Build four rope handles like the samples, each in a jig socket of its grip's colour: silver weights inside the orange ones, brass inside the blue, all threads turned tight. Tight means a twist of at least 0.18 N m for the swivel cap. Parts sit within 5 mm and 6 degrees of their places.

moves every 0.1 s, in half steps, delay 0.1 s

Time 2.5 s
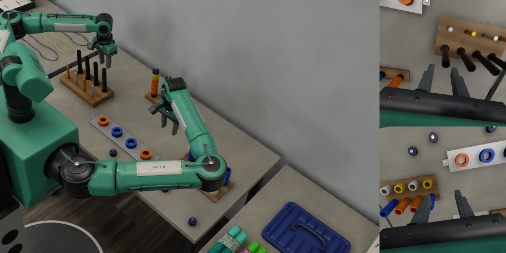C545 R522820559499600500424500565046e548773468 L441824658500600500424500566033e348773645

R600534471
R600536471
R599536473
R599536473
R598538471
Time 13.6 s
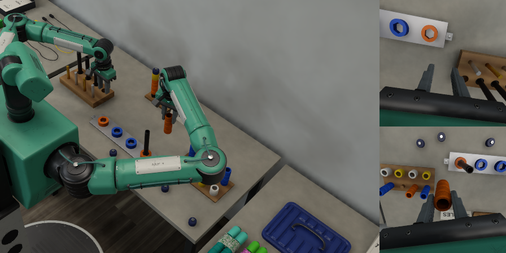C545 R511805562501600501410501543031e546766478 L439836631499600499424500566033e346778646

R423498518502492500500 L437522571e440508493
R444504511502494500500 L452514554e456502493
R466508506 L469508534e474502496
R485506501 L486502515e490506500
Re499496504 Le500504500
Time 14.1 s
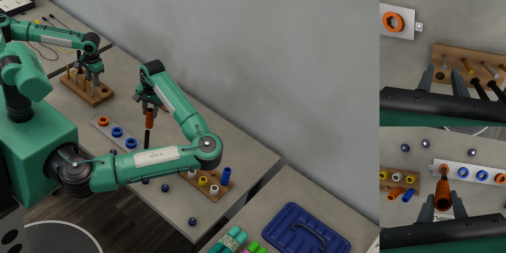C545 R496806566501600501407500538031e544765487 L427840645500600499424500566033e334780644

hold
hold
hold
hold
L501498496
R501500496
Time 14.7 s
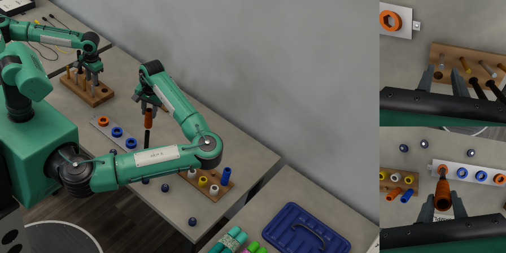C545 R496806566500600501407500538031e544764486 L427840645499600500424500565033e334779644

L501496496
hold
hold
hold
R499504498498500500500 L500508498
R497512497 L502518499
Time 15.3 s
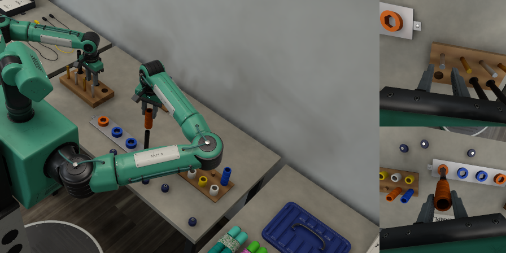C545 R496806566500600501407500538031e544764486 L427840645499600500424500565033e335780644

R495516497 L502524499
R495516495498500500500 L500524500
R497516495498506500500 L499518498
R499518498500514500500 L499510498500500500475
R500520498502520500500 L500504498
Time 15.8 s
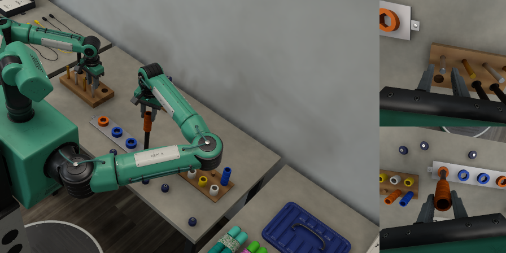C545 R495811565501600499408501540031e545767487 L427846645499600500424500565033e335782644

R500522498500520500500
R499530498500520500500
R498540500500518500500
R500550498500514500500 L499498498500500498496
R500562498
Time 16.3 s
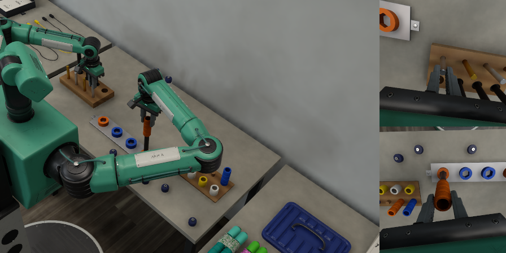C545 R495819566500600499417501555031e545771487 L428846645499600499425500566012e335782644

R499574498502504500500
R499580498502504499500 L500494498
R499576498500506498500 L500484498
R499566498500504500500 L500472498
R499548498500504500500 L499452498
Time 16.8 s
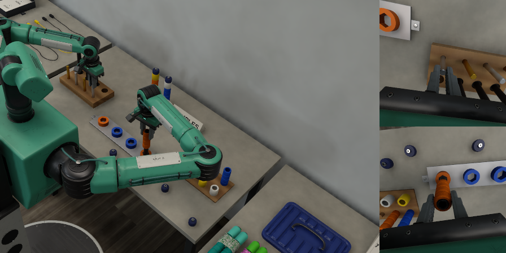C545 R495839566501600499420501559031e546781487 L428845645500600500425500566012e335781644

R500534498500504500500 L501434496
R499518498502504500500 L507430489e514470501
R499510498500504500515 L515432479
L530438462
R500498498500502500500 L542444446
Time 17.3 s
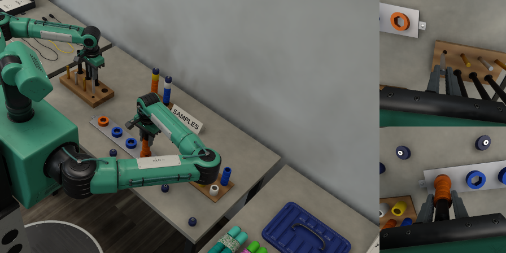C545 R495846565501600499422501562046e545784488 L430829642500600500425500566012e338775645

R500498498 L550450438
R500496498 L553456435
R499484498 L554462433e570476501
R499464498 L554464431e573472497
R498436500 L554466431
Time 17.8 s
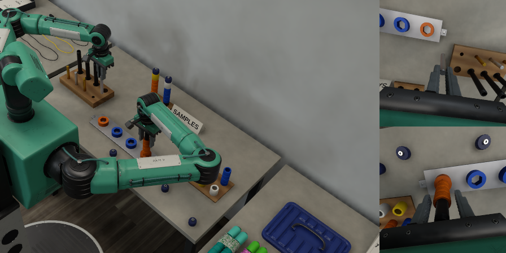C545 R495844565501600499422501562046e546782487 L443818627500600500424500566012e354768645

R500414500e500456500 L556468431
R502410499e498448500 L556472431
R510418494 L556474431
R529444482 L555476429
R553472470 L556476429
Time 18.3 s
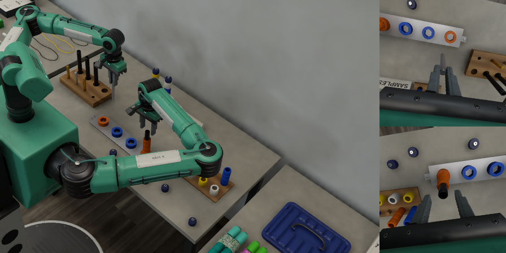C545 R497824565501600499422501563046e546772484 L458810609500600500424500566012e374763642

R574500458 L556478429e578480474
R586520453500502500500 L556478429e579480470
R588534452 L556478429e576480467
R586540453 L556480429
R583544457500502498500 L555482429
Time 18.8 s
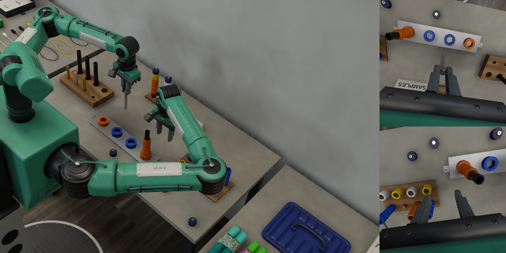C545 R517827554500600499422500563046e548776464 L474805591500600500424500566012e395758634

R580548458 L554484431
R578550458 L554486431
R578552458500502500500 L554486431
R578554459 L551488434e564488450
R576556459 L545494441e555490454
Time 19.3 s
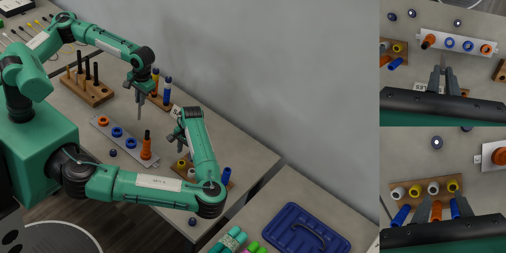C545 R539841543500600500423500564046e547782449 L489801573500600500424500566012e413755622

R571556462502502499500 L533500459
R564556464 L518504476
R545544476 L507502489
R526528488
R510514494
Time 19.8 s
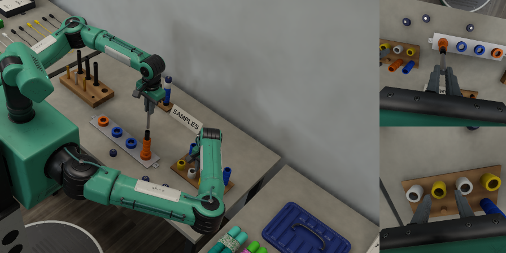C545 R556855535500600501424499565046e546786442 L496802565500600500424500565012e419755617

hold
hold
hold
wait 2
R496496501 L494498501
R495496503 L493500502
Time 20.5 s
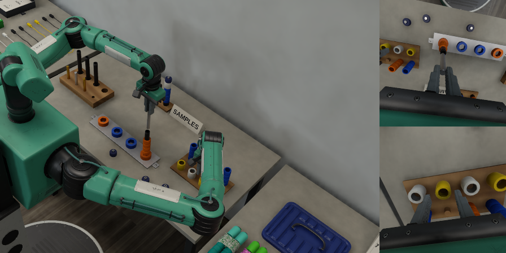C545 R557856535500600501424500565046e546786442 L496802565500600500424500566012e419755617

hold
L496498501
hold
hold
R497510497 L497504497
R497524497e502500509 L495510495
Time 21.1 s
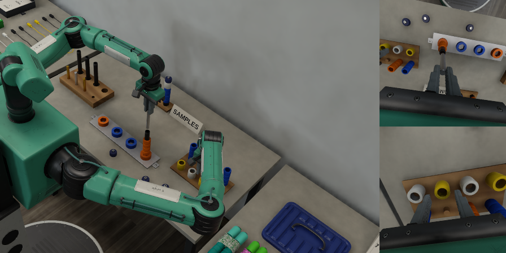C545 R557856535500600501424500565046e546786442 L495802565500600500424500566012e418755617

R499534498e502502509 L497516495
R498532500500500500500e501510511 L498518500
R496524499 L498520501
R498514501500500500482 L496522501
R498506500 L496528499
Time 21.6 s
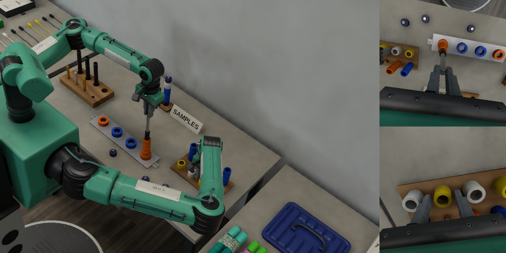C545 R556864535500600501424500565043e546788443 L495807565500600500424500566012e419758618

L496534499
L498546500
R498500500500500500493 L498556500
R498500500500500500504 L498558500
L498554500e504524501
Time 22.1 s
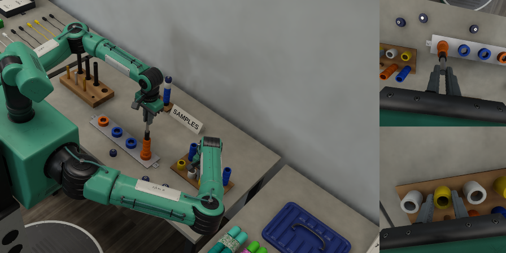C545 R557864535500600501424500565034e546788443 L495819565500600500424500566012e420765619

R497492497 L496544499
R497480497 L496530499
R498460500 L498516501
R496448501 L496506501500500498521
R486446505
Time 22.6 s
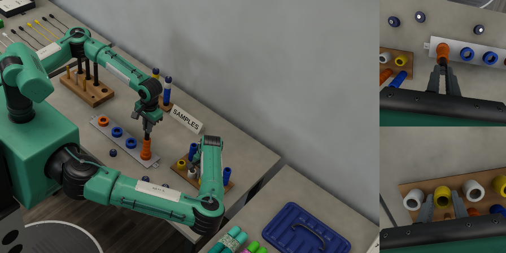C545 R557859535500600501424499565034e546786442 L495828565500600500424500566012e420768619

R475448510500498500500 L496500499
R458448521500494500500
R444446527498492500500 L498496500
R434448533498490500500e508482535 L498480500
R430452534500490500500e507482537 L496464501
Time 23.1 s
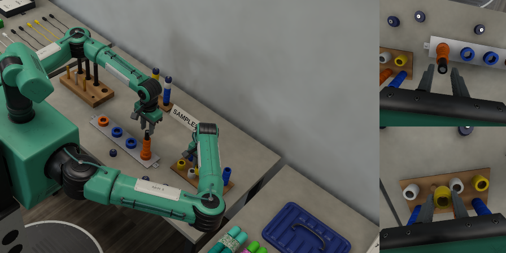C545 R547846539500600501421500562034e547783446 L495828565500600500424500566033e420767619

R430454534500490500500e508484541 L492446508
R430456534500490500500e508488543 L482436522
R427456536500488500500e505486548 L465442549
R427458536500488500500e504482550 L448458576
R425460535500488502500e503486556 L436478591
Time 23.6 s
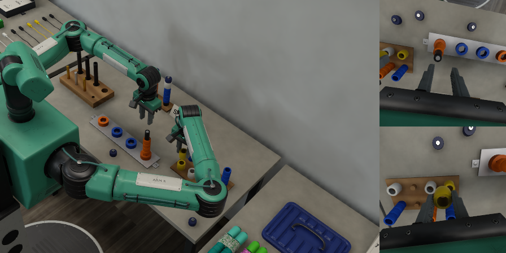C545 R529835548501600501416500554034e548778458 L491815572501600500424500566033e411761625

R427460536500488502500 L435490595
R427462536500488500500 L436498593
R427466536500490500500 L436506593500500502500
R425464537500490500500 L435506595
R425466537500488500500 L435508595e413510534
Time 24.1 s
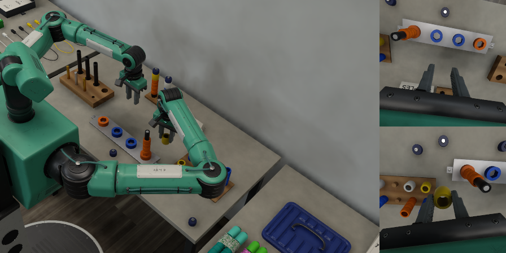C545 R511825557500600500411500545034e548774473 L474814596500600500425501566033e388764638

R430472534500488500500 L435510595e415508528
R437478530500492500500 L436512593
R454488522500494500500 L436514593
R472496512 L438514592
R489500503 L438516592
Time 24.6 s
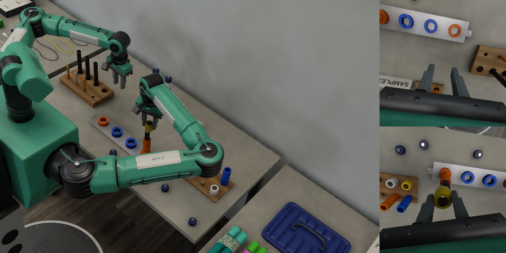C545 R496820565501600500407501538034e545772487 L458817621501600499425501566033e366767644

R496500499 L438516594e430514508
Re500496500 L438516592e433510504
L438516594e440510502
L436518591
L438516592
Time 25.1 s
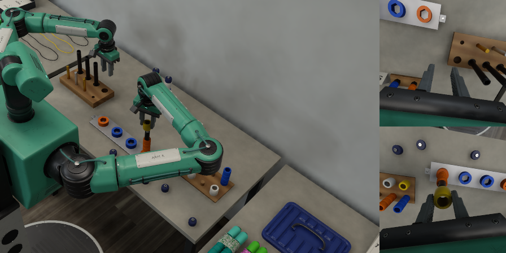C545 R495820565500600500407500538034e545771487 L442822646500600499425501566033e347771645

L439516590
L445514583
L455510565
L471506542e486502499
L485502519e498496500
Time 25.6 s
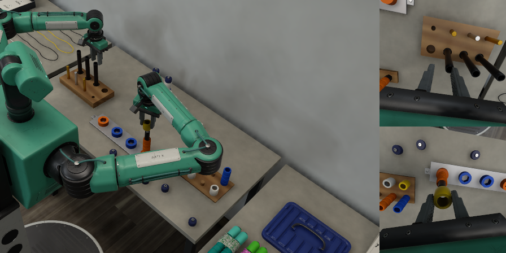C545 R495820566500600500407501538034e545771487 L428826667500600499425501566033e337774644

hold
hold
hold
hold
hold
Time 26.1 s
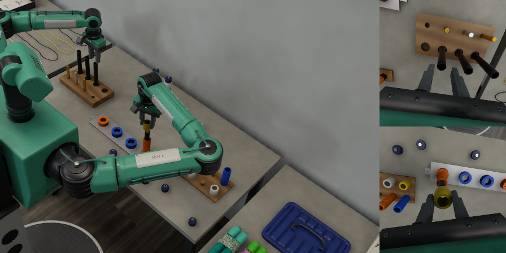C545 R495820566500600500407501538034e545771487 L427826668500600499424501566033e337774644

R499500498 L501498496
R501500496 L503498495
R501500496
L501496496
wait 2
R501504496500498502500 L500516498
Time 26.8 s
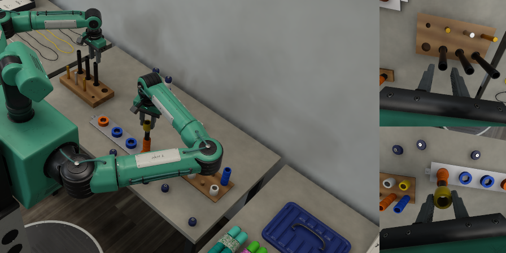C545 R495820565500600500407500538034e545771487 L427826668500600500424501566033e337773644

R503510497501500502500 L500532498500500502500
R502516499501508502500 L500544498
R500520498500516500500 L500542498
R499522498500518500500 L499532498
R499524498500518500500 L499520498500500500481
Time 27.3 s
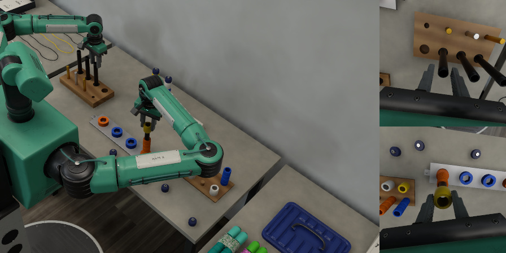C545 R495824565499600500410499544034e546774486 L428835668499600499424500566033e338777645

R499530498500520500500 L499508498
R499536498500520500500
R499538498500516500500
R499532498500512500500
R500520498502510500500 L500498498502500500493
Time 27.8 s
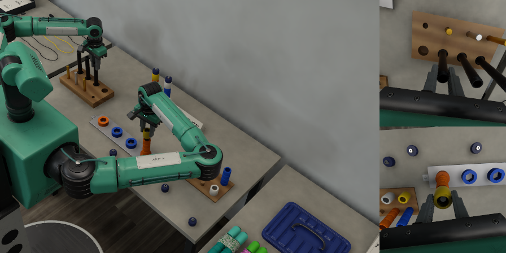C545 R495833565499600500418499558034e546778486 L428837668499600499424500566019e338778645

R500510498500510500512 L500496498502500500504
R500502498500508500500 L500486498
L499470498
L499444498
R499496498 L501424494e504470499
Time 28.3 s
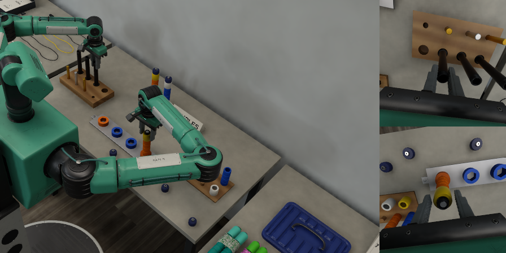C545 R495835565499600500422499563046e546779486 L428834668499600500424499566019e338776645

R499482498 L511422480e515464499
R500468498e500482500 L522434460
R503454497e498472501 L532454438
R510448494 L542468422
R530460487 L549484411
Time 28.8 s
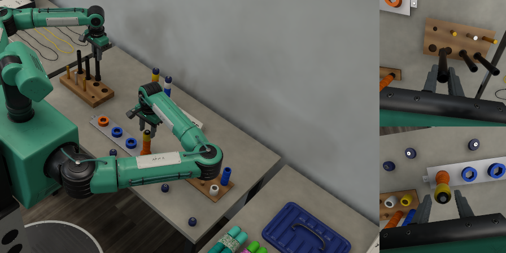C545 R496828565499600500422499563046e546774485 L433818659499600500424499566019e343769645

R557476479 L551490410
R582496469 L552498408
R595508466 L552502408e553494501
R599516465500502498500 L549506409499498498500e560492498
R602520463 L549508409e563494497
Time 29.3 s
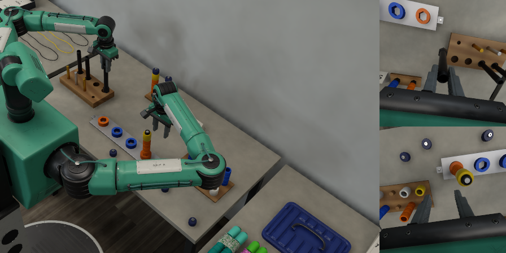C545 R514826559499600500422499563046e548775470 L446817636499600500424499565019e356767645

R599522465 L549510411
R597524464 L548510413
R597524464500502500500 L549512411
R597524464 L549514411
R597524466500502498500 L546514413e579502482
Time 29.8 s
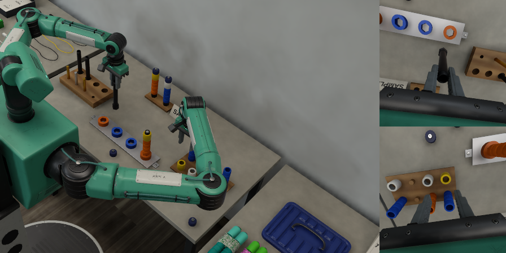C545 R541832550499600501423499564046e548779455 L460820613500600500424500565019e374768643

R597526466 L546514413e579500478
R597524466 L546514413e580500474
R594524468500502498500 L546516413e581504471
R593522467 L543516416e578504468
R588520470 L539514423
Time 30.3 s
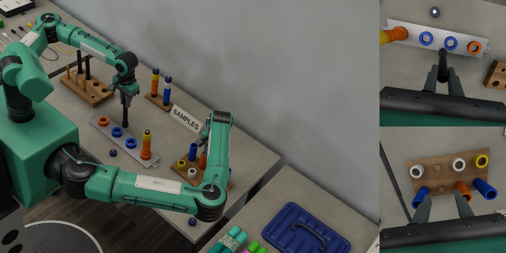C545 R567839542499600501424499565046e547781449 L473824590500600500424500565019e394767636

R565514477 L528510443
R541506485e501498504 L517504463
R516500494 L506502483
hold
R498498501
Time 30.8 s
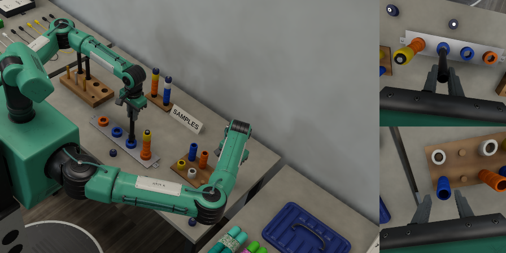C545 R580842537500600501424499565046e547782448 L479827579500600500424500565019e402768632

hold
R498498500
hold
R494496499 L496498501
R494494501 L493498502
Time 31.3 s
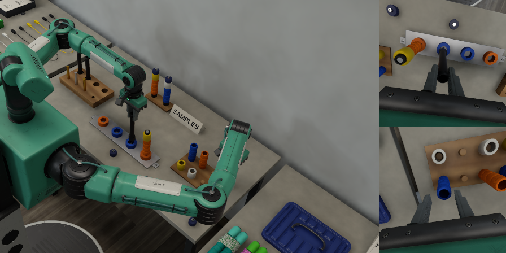C545 R580842537500600501424499565046e547782448 L479827580500600500424500565019e402768632

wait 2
L498498500
hold
R498506501 L498502500500502500500
R497520503 L498508500
R497534503 L498516500500502500500
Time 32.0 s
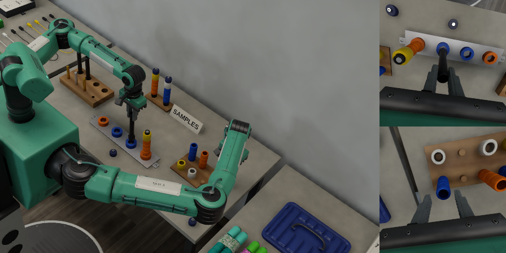C545 R579843538500600501424499565046e547782449 L478827580500600500424500565019e402769632

R498540501 L498518500
R498534500 L496520499
R498522500 L496520499
R498512500500500500481 L496522499
L498520500
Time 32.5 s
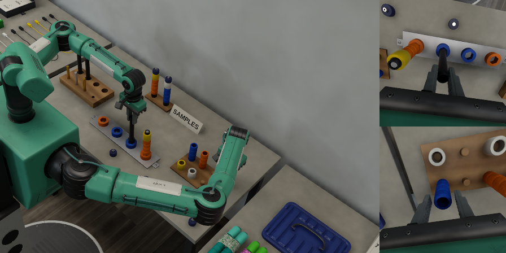C545 R579852538500600501424499565046e547785450 L478833580499600500425500566019e402772633

L498516500
L498508500
L498504500500500500514
R496496499500500500494
hold
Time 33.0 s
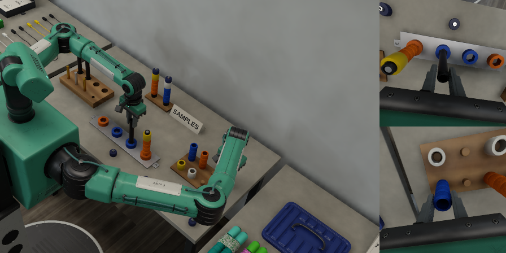C545 R580852538500600501424499565031e547785450 L479836580499600500425500566033e403774632

L496498501
R498488500
R498474500
R496458501 L498490500
R494444501 L498474500
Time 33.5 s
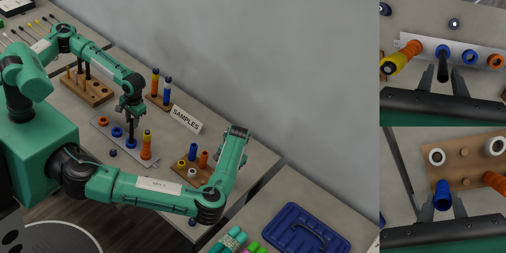C545 R579847538500600501424499565031e547784449 L478836580499600500425500566033e403774633

R480438505 L496448499
R456436518500498498500 L496422499e497458497
R433438529500496498500 L490414508e490454500
R417440535500494500500 L480428522e475466508
R408446537500492502500 L462454544e454480520
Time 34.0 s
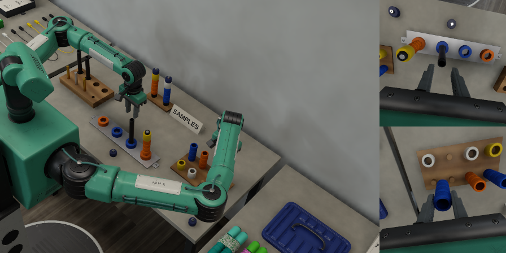C545 R567832543501600501422500563031e547779451 L477819582500600500425500566033e399764633

R406450539500490502500e503480530 L443480566
R404454538500490500500e503480538 L431500580
R402456540500490500500e503478540 L426514585
R404460540500490500500 L428522583
R406462541500490502500 L430526582
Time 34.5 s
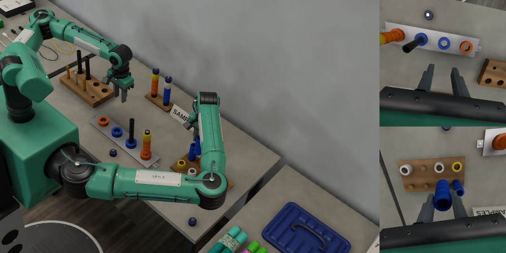C545 R543821553500600501417500556031e548774459 L460819601500600499425500566033e377766642

R404464540500490500500 L431530580
R400464539500490500500 L430532582
R400466539500490500500 L430532582e409518511
R401470542500490502500 L430534582
R401472542500490502500 L431534580
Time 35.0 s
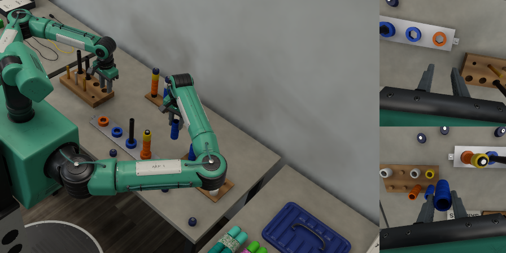C545 R518812564500600501412500548031e547769475 L443827623500600499425500566033e353772645

R401474542500490500500e485476577 L431534580
R400478539500490500500e480474580 L433532580
R397482541502490500500 L430532582
R400488539502492500500 L431530580
R404492540500492500500 L433528578
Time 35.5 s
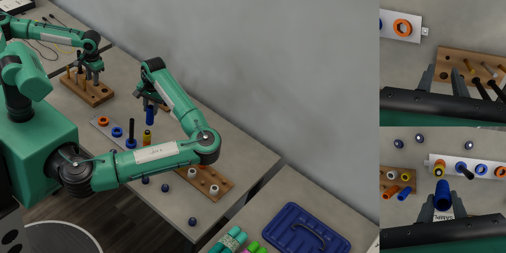C545 R492808575500600501409500541031e542764496 L425836644499600499425500566033e333777644

R418496533500494502500 L445522565502500499500
R441500523 L460512546e467504492
R469502509502498500500e491498520 L478504523e486496497
R490500500 L494498509
R499500496
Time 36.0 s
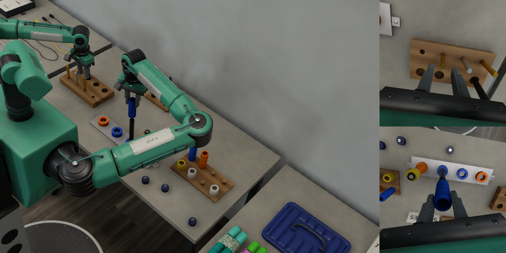C545 R478808580500600501407500538031e537763507 L416840655500600500425500566033e324779642

hold
hold
hold
hold
R503500497 L503498495
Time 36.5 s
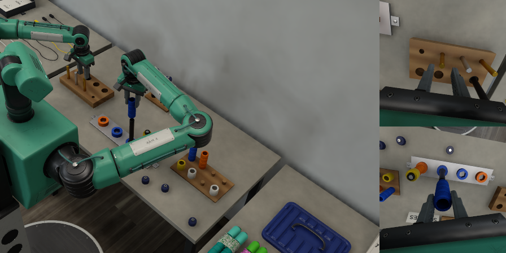C545 R478808580500600501407500538031e537762507 L416840655500600500425500566033e324778641

R505500495 L504498493
hold
R501498496
hold
R499500498
R499506498 L498506500
